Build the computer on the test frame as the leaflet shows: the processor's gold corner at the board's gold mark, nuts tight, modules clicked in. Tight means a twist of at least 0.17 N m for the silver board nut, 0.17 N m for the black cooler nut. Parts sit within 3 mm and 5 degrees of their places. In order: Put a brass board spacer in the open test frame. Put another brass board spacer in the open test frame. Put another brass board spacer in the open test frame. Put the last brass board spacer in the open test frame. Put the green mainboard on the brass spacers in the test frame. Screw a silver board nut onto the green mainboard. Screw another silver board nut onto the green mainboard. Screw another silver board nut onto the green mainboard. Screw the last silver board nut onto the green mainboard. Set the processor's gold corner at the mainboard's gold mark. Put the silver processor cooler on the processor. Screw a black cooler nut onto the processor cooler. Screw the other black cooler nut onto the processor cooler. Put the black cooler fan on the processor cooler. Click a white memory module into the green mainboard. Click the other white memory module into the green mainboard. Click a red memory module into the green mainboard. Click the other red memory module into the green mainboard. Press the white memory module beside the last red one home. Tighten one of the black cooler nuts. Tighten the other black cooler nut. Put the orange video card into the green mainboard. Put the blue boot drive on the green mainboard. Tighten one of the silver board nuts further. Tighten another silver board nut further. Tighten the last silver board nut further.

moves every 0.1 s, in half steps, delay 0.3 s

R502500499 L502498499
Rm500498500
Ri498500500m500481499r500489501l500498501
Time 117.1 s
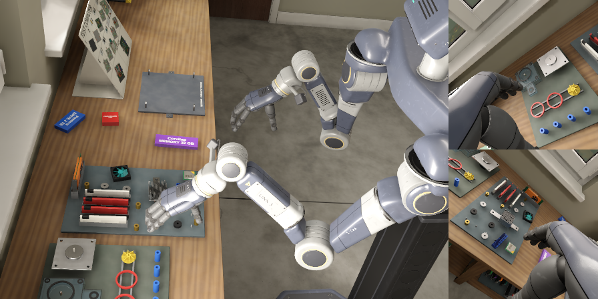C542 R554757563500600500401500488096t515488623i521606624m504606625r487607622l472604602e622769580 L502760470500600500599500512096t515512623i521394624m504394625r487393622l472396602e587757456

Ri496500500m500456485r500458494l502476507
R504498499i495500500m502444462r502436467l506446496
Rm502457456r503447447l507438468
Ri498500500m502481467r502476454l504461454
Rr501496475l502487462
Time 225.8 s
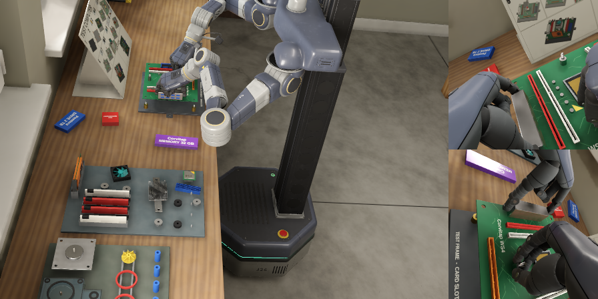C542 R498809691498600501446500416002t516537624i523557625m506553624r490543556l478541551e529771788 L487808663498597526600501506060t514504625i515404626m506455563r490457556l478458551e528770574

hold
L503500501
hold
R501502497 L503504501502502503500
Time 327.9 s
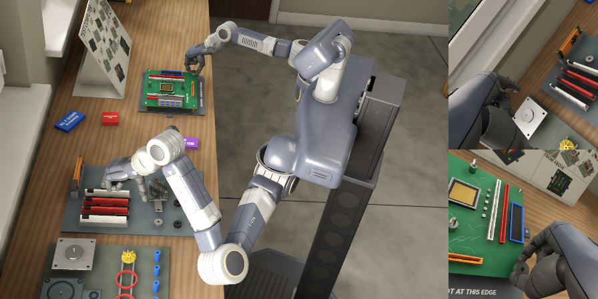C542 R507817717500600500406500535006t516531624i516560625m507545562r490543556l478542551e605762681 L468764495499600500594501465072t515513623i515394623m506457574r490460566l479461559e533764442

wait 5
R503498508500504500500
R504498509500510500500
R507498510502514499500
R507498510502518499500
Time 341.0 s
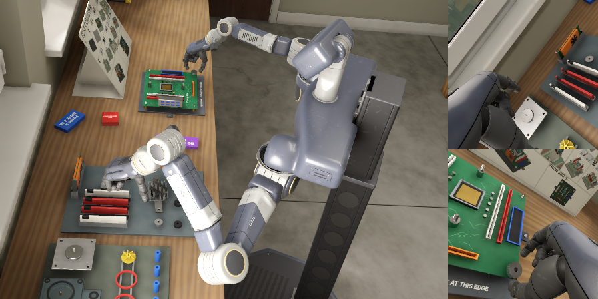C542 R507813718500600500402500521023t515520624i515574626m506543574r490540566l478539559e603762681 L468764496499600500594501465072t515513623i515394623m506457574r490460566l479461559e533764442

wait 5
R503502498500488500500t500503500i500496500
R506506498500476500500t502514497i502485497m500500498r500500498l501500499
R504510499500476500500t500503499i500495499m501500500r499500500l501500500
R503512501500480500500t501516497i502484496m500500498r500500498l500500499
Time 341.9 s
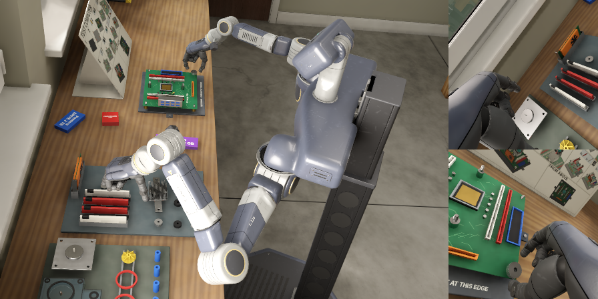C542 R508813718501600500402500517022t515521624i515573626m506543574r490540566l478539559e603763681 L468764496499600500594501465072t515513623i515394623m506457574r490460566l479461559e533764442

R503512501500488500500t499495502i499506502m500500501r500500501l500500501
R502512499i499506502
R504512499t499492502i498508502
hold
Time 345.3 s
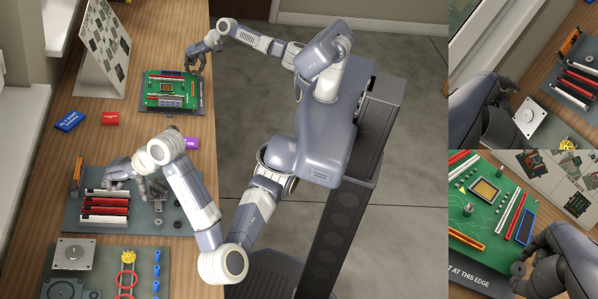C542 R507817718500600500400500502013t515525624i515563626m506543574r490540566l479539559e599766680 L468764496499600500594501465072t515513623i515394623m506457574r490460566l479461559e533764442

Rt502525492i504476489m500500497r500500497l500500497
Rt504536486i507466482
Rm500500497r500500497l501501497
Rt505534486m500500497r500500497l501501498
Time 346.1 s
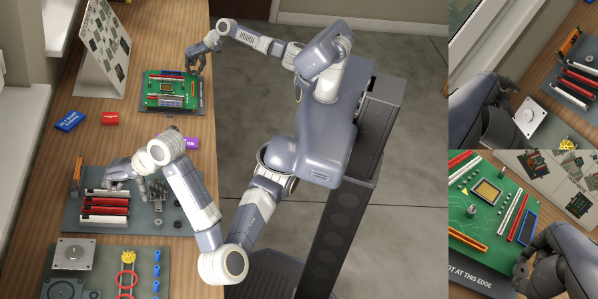C542 R507817716500600500400500502006t516529624i517557625m506543569r490540561l479540555e599766680 L468764495499600500594501465072t515513623i515394623m506457574r490460566l479461559e533764442

R507500510500504500500t500531487m500500497r500501497l500501498
R507500510500510500500e504492502
R507500510502516499500e511486502
R507500510502518499500t500531487m500501498r499501499l500501499
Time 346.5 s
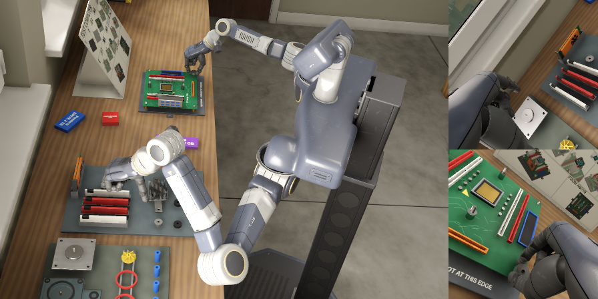C542 R507817716500600499400500502005t519530623i516556625m506543566r490540558l479541553e599766680 L468764495499600500594501465072t515513623i515394623m506457574r490460566l479461559e533764442

R507500510503518501500
R508500512503518501500
R506500513500516500500i506471484m500501499r500502499
hold
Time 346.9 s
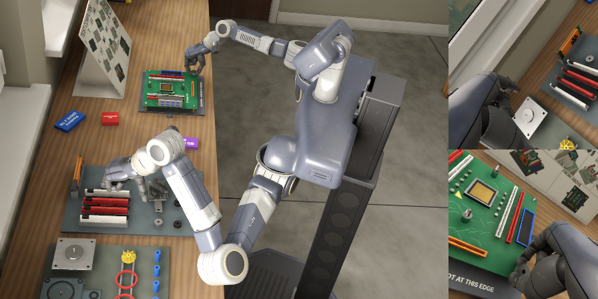C542 R507817716500600499401500513005t517530623i516556625m506544563r490541557l478542551e602765681 L468764495499600500594501465072t515513623i515394623m506457574r490460566l479461559e533764442

Ri506470483
Ri506472485
Ri506472484
Rt492492506i499507502m500498512r500497510l501497508
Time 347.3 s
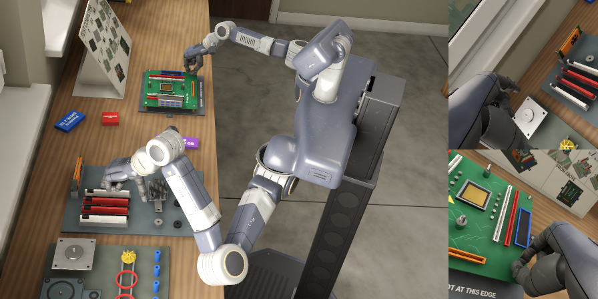C542 R505817716500600499402500519000t523546619i517551623m506545562r490543556l478542551e602764681 L468765495499600500594500465072t515513623i515394623m506457574r490460566l479461559e533764442

Rt492493506
Rt492494505
Rt491495504
R511500512502502499500t489478503i499507500r500500501l500500501
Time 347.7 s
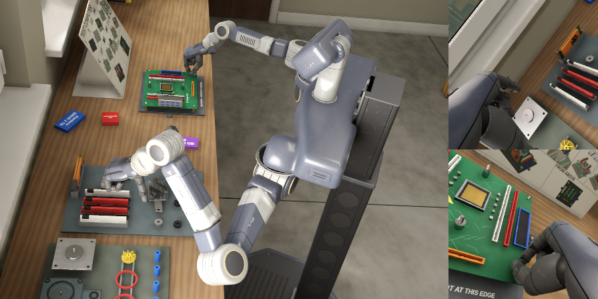C542 R506817716500600499402500519000t524547621i517555625m506543571r490540563l479539557e602764681 L468764495499600500594501465072t515513623i515394623m506457574r490460566l479461559e533764442

R511492512t487465502i499515500
R511486512t485459500
R514480514t484461500
R510484508t490479498
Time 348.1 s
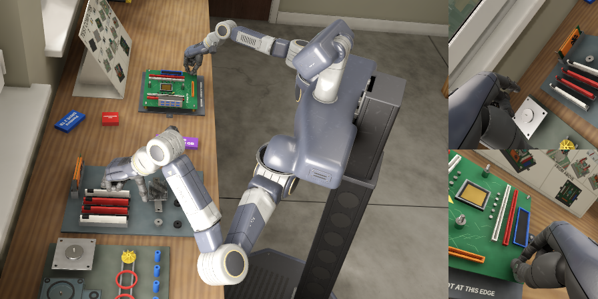C542 R506816716500600499402500520000t524543622i516563625m506543574r490540566l479539560e602764681 L468764495499600500594500465072t515513623i515394623m506457574r490460566l479461559e533764442

Rt502504501
Rt506512502
Rt506513502
hold
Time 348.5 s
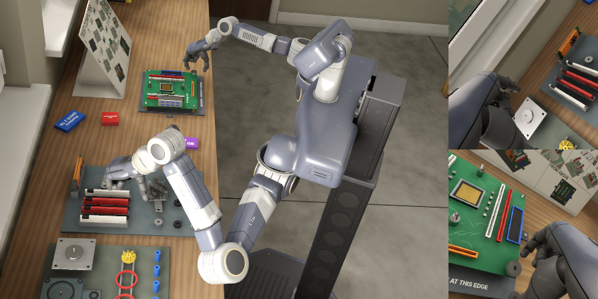C542 R508813718500600500402500521036t509507622i515573625m506543574r490540566l479539560e603762681 L469764496499600500594501465072t515513623i515394623m506457574r490460566l479461559e532764443

hold
hold
hold
hold
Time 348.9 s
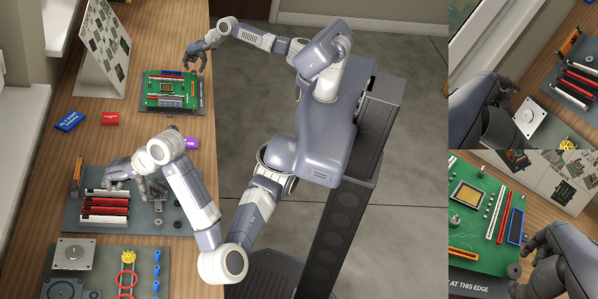C542 R507813718500600500402500520023t515520624i515573625m506543574r490540566l479539560e603762681 L468764496499600500594501465072t515513623i515394623m506457574r490460566l479461559e533764442

R504502499500512500500i500499500
R507504500500524500500t501509499i501491499m500500499r500500499l500500499
R507508500500524500500t500502500i500497500m499500500r500500501l501500500
R504512499500520500500t501508499i501492499m500500499r500500499l500500499e507490500
R502514499500512500500t501519495i502482494m500500497r500500498l500501498
R502512499t499499500i499502500m500500501r500501500l500500501
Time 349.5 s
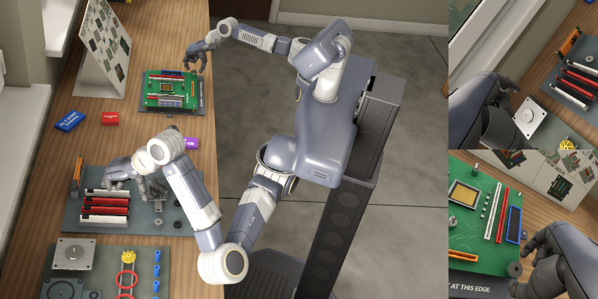C542 R508814718500600499405501531018t515523624i516569625m506543574r490540566l478539559e605761681 L468764496499600500594501465072t515513623i515394623m506457574r490460566l479461559e533764442

Rt499494501i499506501r500500501l500500501
R503504498t499492502i499508502
Rt500496501
Rt500499500
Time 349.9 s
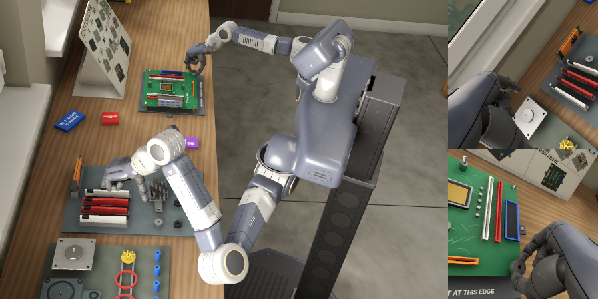C542 R508817718500600499408500538010t515529623i516565624m506543573r490540565l479539559e605761681 L468764496499600500594501465072t515513623i515394623m506457574r490460566l479461559e533764442

hold
Ri499503500
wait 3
R498502501
R496502501
hold
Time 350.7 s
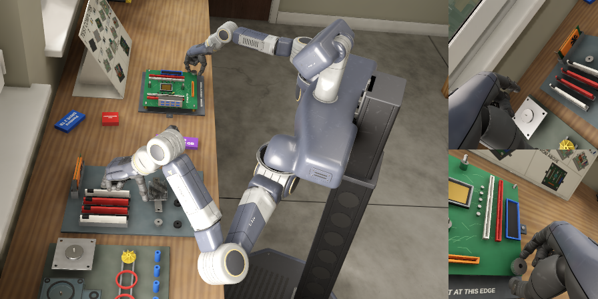C542 R508817718500600500408500538018t515524624i515570625m506543575r490540566l478539560e605761681 L468764496499600500594501465072t515513623i515394623m506457574r490460566l479461559e533764442

Ri500503501
hold
hold
Ri499502500
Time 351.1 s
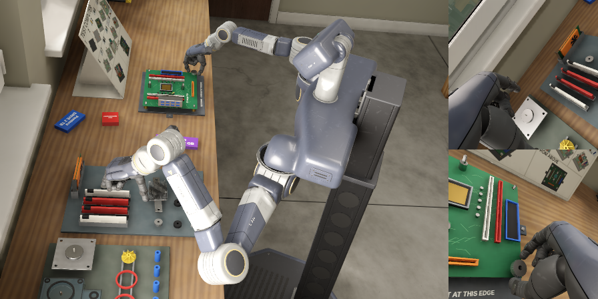C542 R507817718500600500408500538018t515524624i515570626m506543575r490540566l478539560e604761681 L468764496499600500594501465072t515513623i515394623m506457574r490460566l479461559e533764442

R500502500t500504500i500495500
hold
Rt500504500i500495500
Rt500499500i500494500
Ri500493500
Ri501493500
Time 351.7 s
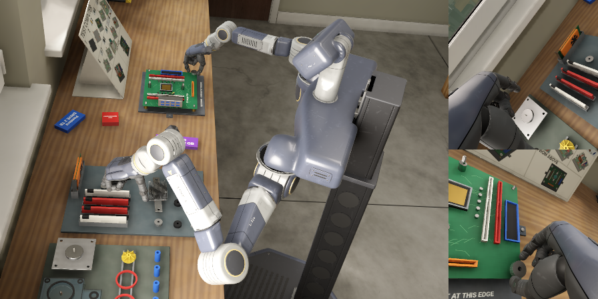C542 R507817718500600500408500538014t515526624i515567626m506543575r490540566l478539560e604761681 L468764496499600500594501465072t515513623i515394623m506457574r490460566l479461559e533764442

Ri501492499
Ri501492499
Rt500501500i500497499
Rt501508499i502491497m500500499r500500499l501500499
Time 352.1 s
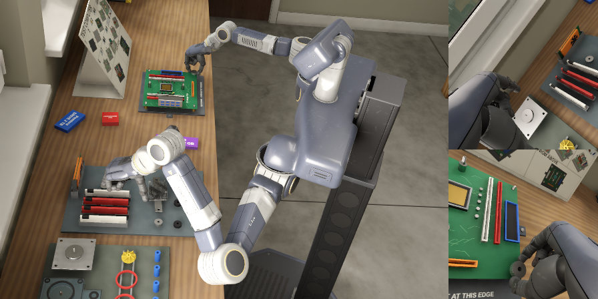C542 R507817718500600500408500538012t515525624i515561626m506543575r490540566l478539560e604761681 L468764496499600500594501465072t515513623i515394623m506457574r490460566l479461559e533764442

Rt501514497i502485495m500500497r500500497l501500497
Rt501517495i503481493
Rm500500497r500500497
Rt501517496i503481493m500500497r500500497l501500498
Rm500500497l501501498
Rm500500497r500500497l501501498
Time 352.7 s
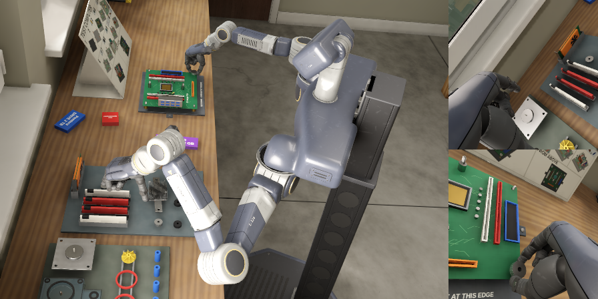C542 R507817718500600500408500538009t515527624i516559626m506544571r490540563l479539557e604761681 L468764496499600500594501465072t515513623i515394623m506457574r490460566l479461559e533764442

Rm500500497r500500497l500500498
hold
Rm500500497r500501497l500500498
hold
Rm500500497l500501498
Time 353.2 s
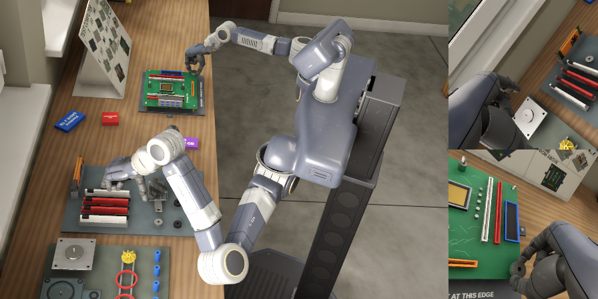C542 R507817718500600500408500538009t515527624i516559626m506544567r490540559l479540553e604761681 L468764496499600500594501465072t515513623i515394623m506457574r490460566l479461559e533764442

hold
Rm500501498r499501499l500501499
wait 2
Rt501515496i502485495m500500501r500500501l500500501
Rt500500499i500500499m500499502r500499502
Rt499495500i500505500m500499503r500499503l500499502
Rt495496500i504504500m500500503l501499502
Rt490499500i509501500m500500503r500500502l501499502
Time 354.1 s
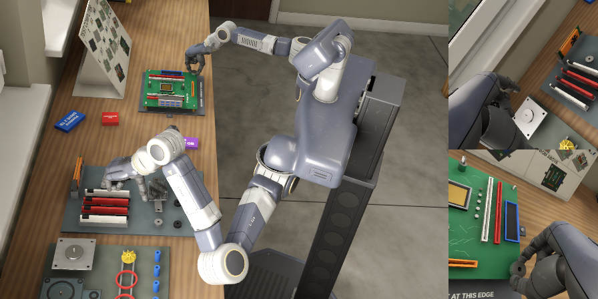C542 R507817718500600500408500538010t515527624i516559626m506545564r490541557l478541552e604761681 L468764496499600500594501465072t515513623i515394623m506457574r490460566l479461559e533764442

Rt487504500i513496500r500500502l501500502
Rt488507500i512494500m500500502
Rt496509500i505492499r500500502
Rt506513500i497488498l500500501
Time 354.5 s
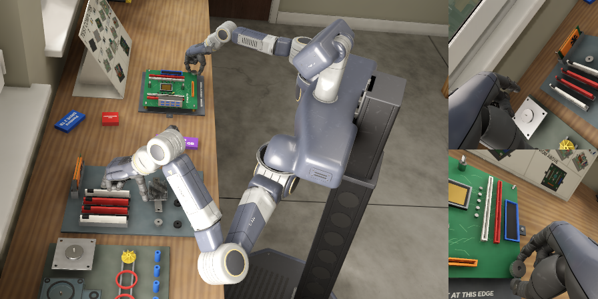C542 R507817718500600500408500538015t508524624i522563626m506544568r490540560l479540554e604761681 L468764496499600500594501465072t515513623i515394623m506457574r490460566l479461559e533764442

Rt513517498i491483495m500500501
Rt515511499
Rt515510498
Rt515511498i493486494m500500501
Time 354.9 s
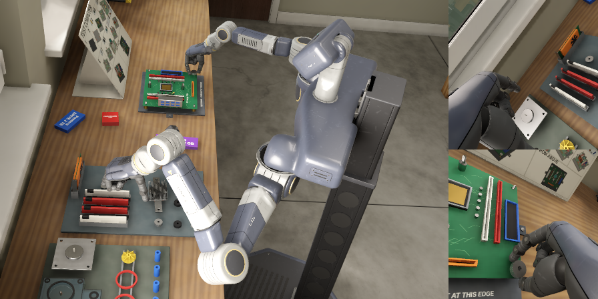C542 R507817718500600500408500538001t502533625i529554626m506544569r490540562l479540556e604761681 L468764496499600500594501465072t515513623i515394623m506457574r490460566l479461559e533764442

Rt515512497i493486493r500500501l501500501
Rt515513496i493485492
Rt516514495
Rt516516495i496485493
R507502503502502499500i497485493
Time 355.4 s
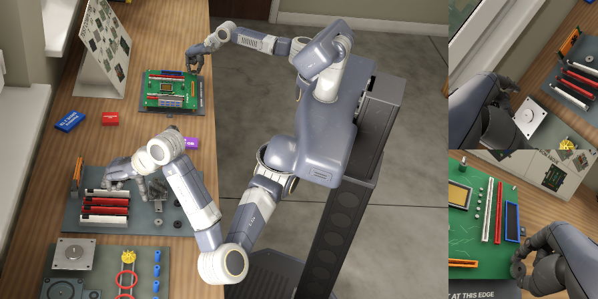C542 R507817718500600499407500538003t504531624i524555626m506544571r490540563l479540556e604761681 L468764496499600500594501465072t515513623i515394623m506457574r490460566l479461559e533764442

R507500503
Rt512498501i495503500
Rt511495501i496505500
Rt511494501i497507500
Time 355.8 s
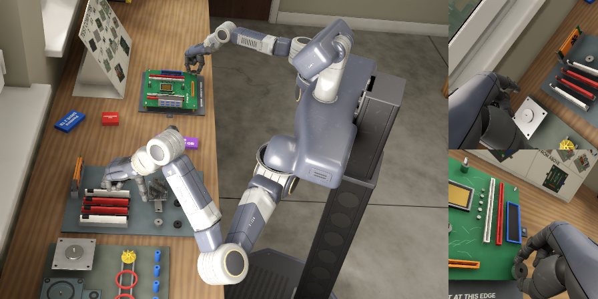C542 R507817717500600500407500538006t504529624i520556626m506544571r490541563l479540557e604761681 L468764495499600500594501465072t515513623i515394623m506457574r490460566l479461559e533764442

R507502507t502497500i501505500
Rt494499500i507501500
Rt488504500i512497501
Rt487507500i513493500
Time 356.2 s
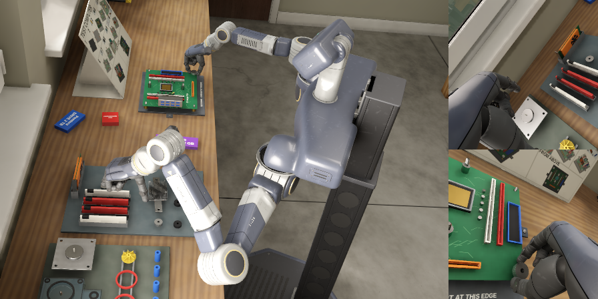C542 R507817718500600500408500538014t514524625i516562626m506544571r490541563l479540557e604761681 L468764495499600500594501465072t515513623i515394623m506457574r490460566l479461559e533764442

Rt492508500i507492500
Rt502511499i499489498
Rt511515498i492485495
Rt514516497i491482493
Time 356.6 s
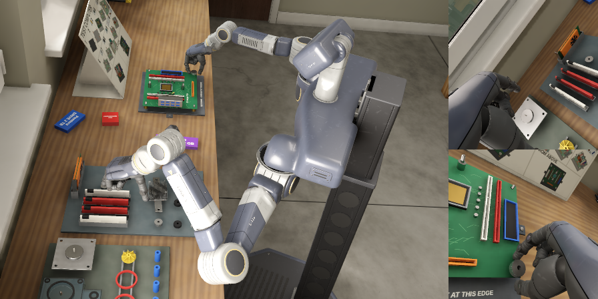C542 R507817719500600500408500539009t501527625i529558626m506544571r490541563l479540557e604761681 L468764496499600500594501465072t515513623i515394623m506457574r490460566l479461559e532764442

Rt515510499i492486495
Ri492486494
Rt514511497i491485493
Ri493485492
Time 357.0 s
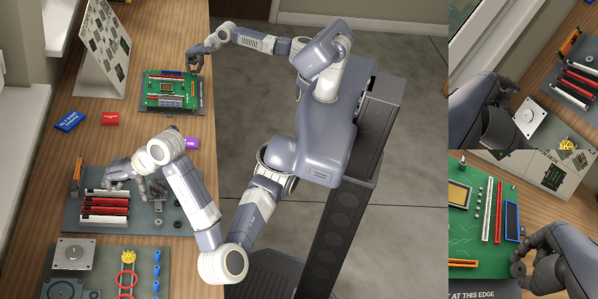C542 R507817719500600500408500539000t504533624i530553626m506544571r490541563l479540557e604761681 L468764496499600500594501465072t515513623i515394623m506457574r490460566l479461559e533764442

Rt516513495
Rt515514495
Rt516516495i495485493
hold
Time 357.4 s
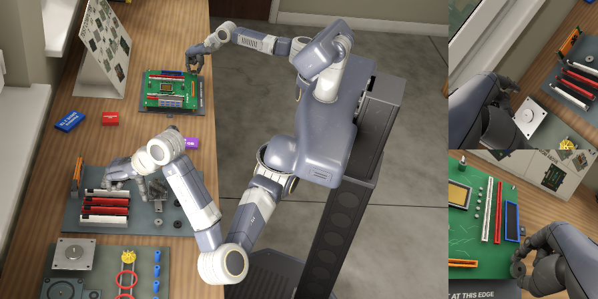C542 R507817718500600500408500538003t504531624i525555626m506544571r490541563l479540557e604761681 L468764496499600500594501465072t515513623i515394623m506457574r490460566l479461559e533764442

hold
Rt512514497i500487495
Rt512503500i499498499
Rt512495501i499507501
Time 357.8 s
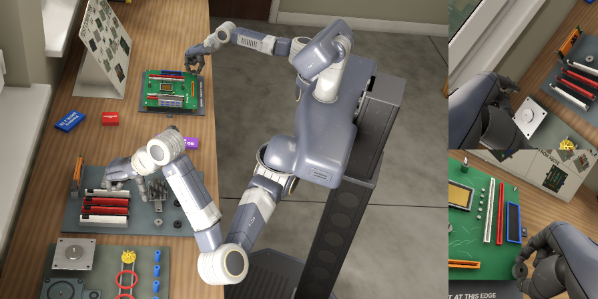C542 R506817717500600500407500537007t503528623i517557625m506544571r490541563l479540557e604761681 L468764495499600500594501465072t515513623i515394623m506457574r490460566l479461559e533764442

Rt512495501
hold
hold
hold
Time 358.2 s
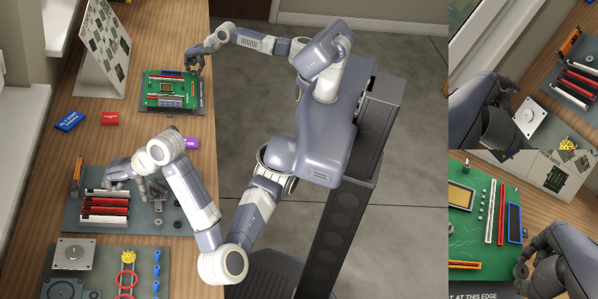C542 R507817717500600500407500538014t513524624i516561626m506544571r490541563l479540557e604761681 L468764495499600500594501465072t515513623i515394623m506457574r490460566l479461559e533764442

hold
Rt500501500i500502500m500500501r500500501l500500501
Rt500503500i499504499m500499503r500500502l500500502
Ri499505499m500499503
Rt500505500i499500500r500500502l500499502
Rt500505500i499502500
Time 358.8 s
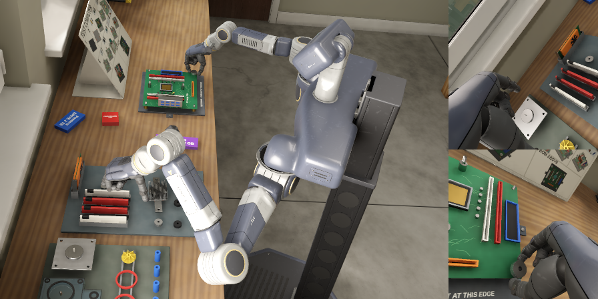C542 R507817718500600500408500538015t515523624i516563626m506544571r490541563l479540557e604761681 L468764496499600500594501465072t515513623i515394623m506457574r490460566l479461559e532764442

Ri499503500
Ri500498499
Rt502518495i503482495m500500498r500500498l500500498
Rt504536484i506465484m500500497r500500497l501500497
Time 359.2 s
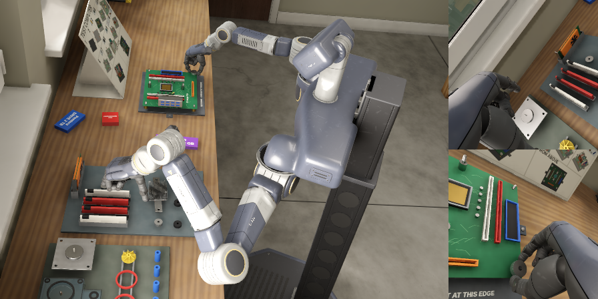C542 R507817718500600500408500538011t515528624i515565625m506543574r490540566l479539560e604761681 L468764496499600500594501465072t515513623i515394623m506457574r490460566l479461559e533764442

R502498499t507550470i510455470m500500497
Rt507549470m500500497r500500497l501501497
Rt507549470i510455469m500500497r500500497
Rm500500497l501500498
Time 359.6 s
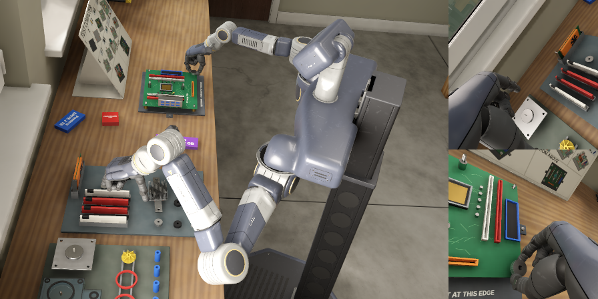C542 R508817718501600500408501539007t515530624i516561624m506543571r490540563l479539557e604761681 L468764496499600500594501465072t515513623i515394623m506457574r490460566l479461559e533764442

Rm500500497r500500497l500500498
hold
Rm500500497r500501497l500500498
R500498500
Rm500500497l500501498
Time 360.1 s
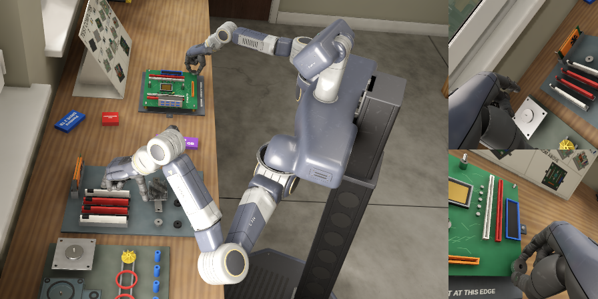C542 R508817718501600500408501539006t515532623i515562624m507544567r490540559l479540554e605761681 L468764496499600500594501465072t515513623i515394623m506457574r490460566l479461559e533764442

Rm500501498r499501498
hold
R502498499
Rm500501499r500502499l500501499
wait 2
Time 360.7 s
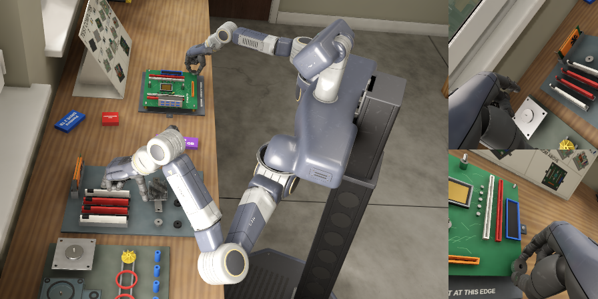C542 R508817718501600500408500538006t515532623i515563624m507544563r490542556l478541551e605761681 L468764496499600500594501465072t515513623i515394623m506457574r490460566l479461559e533764442

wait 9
R502498499
hold
hold
hold
hold
hold
R500498500500504500500
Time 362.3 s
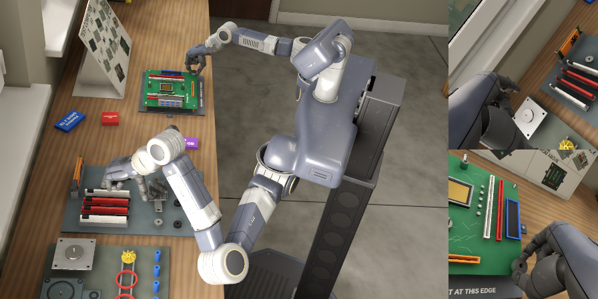C542 R508817718500600500408500538006t515534623i515564624m507545563r490543556l478542551e605761681 L468764496499600500594501465072t515513623i515394623m506457574r490460566l479461559e533764442

R500498500500508500500
R500498500500508500500
R500498500500508500500
R500498500500508500500
R500498500500508500500
R501498502500508500500
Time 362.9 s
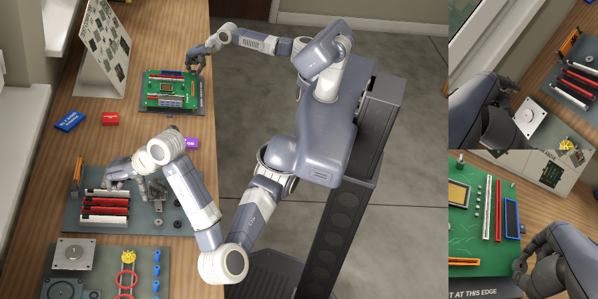C542 R508817718500600500410500543006t514534623i515564624m507545563r490543556l478542551e606760681 L468764496499600500594501465072t515513623i515394623m506457574r490460566l479461559e533764442

R501498502500508500500
R501498502501508497500
R501498502501508497500
R501498502500508500500
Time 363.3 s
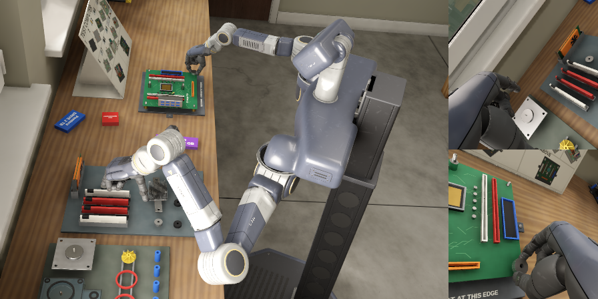C542 R508817718499600500412500548006t513534623i516564624m507545563r490543556l478542551e606760681 L468764496499600500594501465072t515513623i515394623m506457574r490460566l479461559e533764442

R501498502500508500500t512546471
R502498503500508500500
R502498503500508500500
R501498502500508500500
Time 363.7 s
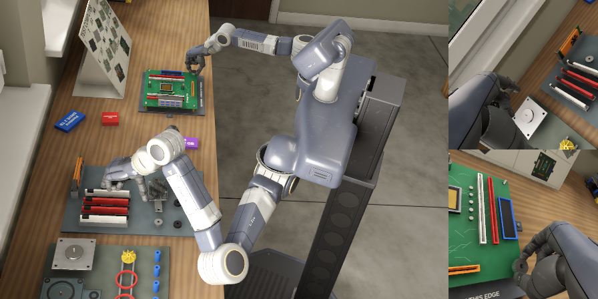C542 R508817717500600500415500553006t512534623i516564624m507545563r490543556l478542551e605759681 L468764496499600500594501465072t515513623i515394623m506457574r490460566l479461559e533764442

R501498502502508499500
R502498503502508499500
R502498503499510498500
R502498503499510498500t513546470
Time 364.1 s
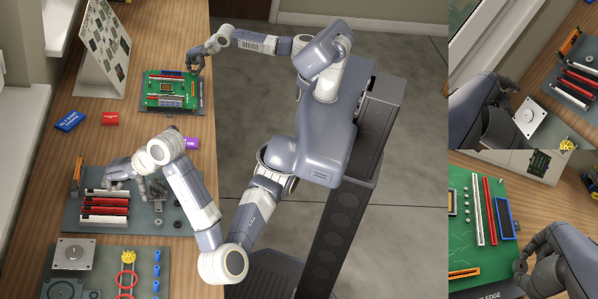C542 R508817718500600500418500557006t512534623i516564624m507545563r490543556l478542551e605758682 L468764496499600500594501465072t515513623i515394623m506457574r490460566l479461559e533764442

R502498503500508500500
R504498502500508500500
Rt515546470i510453470
R502498503502504499500
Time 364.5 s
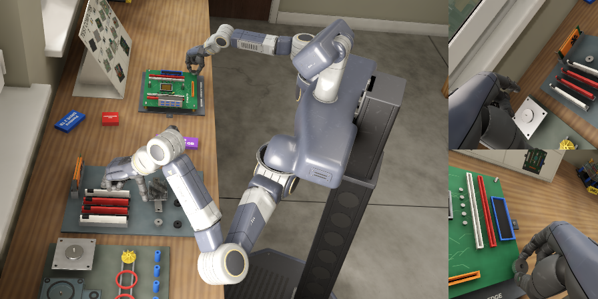C542 R508817717500600500422500562006t511534623i516563624m507545563r490543556l478542551e605758682 L468764496499600500594501465072t515513623i515394623m506457574r490460566l479461559e533764442

R505498504502506499500
hold
R503498505499504498500t516546470
R503498505499504498500
